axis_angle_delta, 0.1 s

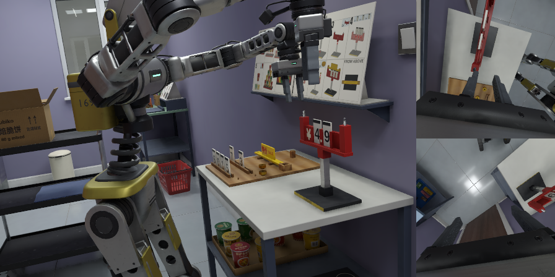R 516 -230 407, 0 0 -100, 0 100 0, 110. L 505 177 316, 7 -11 -99, -90 -44 -1, 33. Base. Camera 433 -1058 465, -17 96 -20, 98 15 -11

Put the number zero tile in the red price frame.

right position: 0.0 0.0 0.0
left position: -3.7 3.9 -0.7; rotation: -0.99 0.14 0.00 0.9
base: 0.0 0.0 0.0
